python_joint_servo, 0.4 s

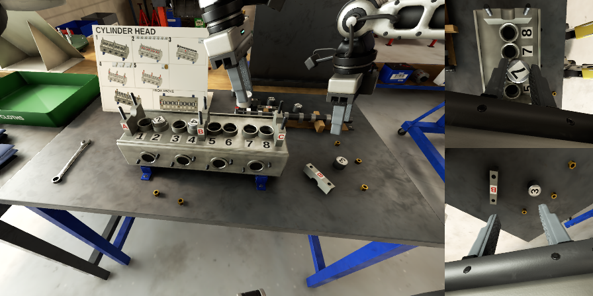R joints 124 54 -127 96 -73 95 -6, 417 -346 160, -20 -17 -96, 65 -76 0, 55. L joints 115 -6 -109 55 -39 80 -66, 460 -116 236, -18 -30 -94, -87 50 0, 30. Torso joints 378. Base. Head -9 46. Camera 119 -13 432, 68 -11 -72, -16 -99 0
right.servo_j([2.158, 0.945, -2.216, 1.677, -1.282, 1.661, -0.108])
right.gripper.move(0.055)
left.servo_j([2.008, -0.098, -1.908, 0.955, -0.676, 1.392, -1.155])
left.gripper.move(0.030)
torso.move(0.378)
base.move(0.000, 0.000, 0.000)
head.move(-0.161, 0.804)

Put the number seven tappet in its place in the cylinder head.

right.servo_j([1.923, 1.059, -2.182, 1.599, -1.435, 1.607, -0.073])
left.servo_j([1.893, -0.176, -1.957, 0.911, -0.718, 1.291, -1.169])
left.gripper.move(0.021)
torso.move(0.377)
